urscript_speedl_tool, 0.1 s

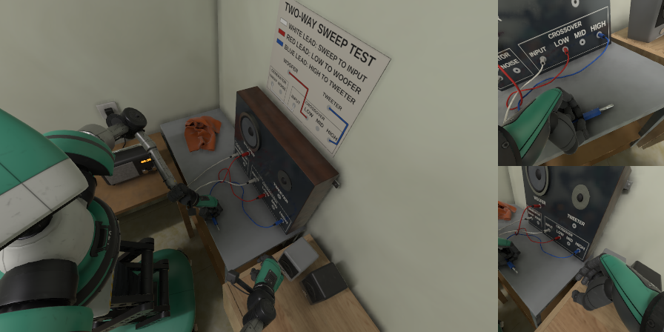R 93 789 194, -21 92 32, 66 -11 74, 19, tips 15 30 124, 21 64 125, 4 64 125, -12 65 122, -28 67 109. L -80 953 433, 16 95 -28, -87 0 -49, 0, tips 18 -36 106, 19 -54 107, 6 -43 74, -10 -40 66, -21 -39 59. Base. Camera 948, 7 79 61, 100 -8 0

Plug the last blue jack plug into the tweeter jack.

speedl(in_tool([0.000, 0.000, 0.000, 0.00, 0.00, 0.00]), a=5) # right
rq_move(204) # right
set_thumb([0.000, 0.000, 0.000]) # right
set_index([0.000, 0.000, 0.000]) # right
set_middle([0.000, 0.000, 0.000]) # right
set_ring([0.000, 0.000, 0.000]) # right
set_little([0.000, 0.000, 0.000]) # right
speedl(in_tool([0.007, 0.001, -0.021, 0.00, 0.04, -0.05]), a=5) # left
rq_move(254) # left
set_thumb([0.005, -0.014, -0.006]) # left
set_index([0.005, 0.015, -0.006]) # left
set_middle([0.000, 0.000, 0.000]) # left
set_ring([0.000, 0.000, 0.000]) # left
set_little([0.000, 0.000, 0.000]) # left
set_base([0.000, 0.000, 0.00])
